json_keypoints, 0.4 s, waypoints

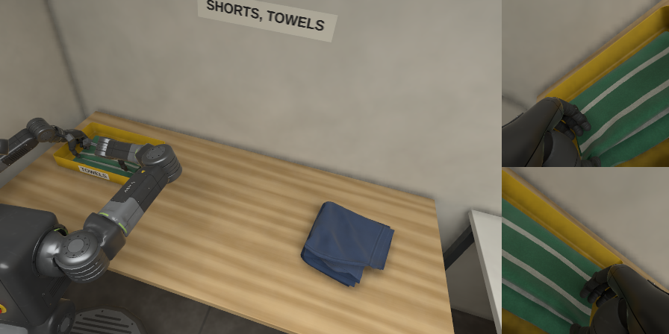R 604 -41 50, 7 3 -100, 99 -16 6, 38, tips 15 20 125, 21 73 125, 4 74 125, -13 74 122, -27 76 109. L 637 184 50, 5 -5 -100, -98 16 -6, 38, tips 15 -20 124, 21 -73 125, 4 -74 125, -13 -74 122, -28 -76 109. Base. Camera -308 -617 1010, 72 5 -69, 14 -99 8
{"right": {"points": [596.1, -44.6, 169.8, 575.2, -36.3, 48.4, 632.6, -45.5, 51.8], "thumb": [14.9, 20.3, 124.5], "index": [21.0, 73.4, 125.2], "middle": [3.6, 73.7, 125.3], "ring": [-12.8, 74.0, 122.1], "little": [-27.1, 75.8, 109.0]}, "left": {"points": [631.1, 190.6, 169.6, 608.8, 188.9, 48.2, 666.2, 179.3, 51.8], "thumb": [14.9, -20.2, 124.2], "index": [21.1, -73.3, 125.1], "middle": [3.8, -73.7, 125.3], "ring": [-12.8, -74.1, 121.8], "little": [-27.9, -76.5, 109.2]}, "base": [0.0, 0.0, 0.000]}

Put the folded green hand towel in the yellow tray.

{"right": {"points": [595.9, -44.5, 149.4, 576.2, -36.9, 27.7, 633.7, -46.2, 31.8], "thumb": [14.8, 20.5, 124.5], "index": [21.0, 73.3, 125.2], "middle": [3.6, 73.6, 125.3], "ring": [-12.9, 73.9, 122.1], "little": [-27.1, 75.6, 109.0]}, "left": {"points": [630.4, 190.5, 148.8, 608.9, 189.2, 27.2, 666.4, 179.7, 31.2], "thumb": [14.8, -20.4, 124.2], "index": [21.1, -73.2, 125.1], "middle": [3.8, -73.6, 125.3], "ring": [-12.8, -74.0, 121.8], "little": [-27.8, -76.6, 109.2]}, "base": [0.0, -0.1, 0.000]}
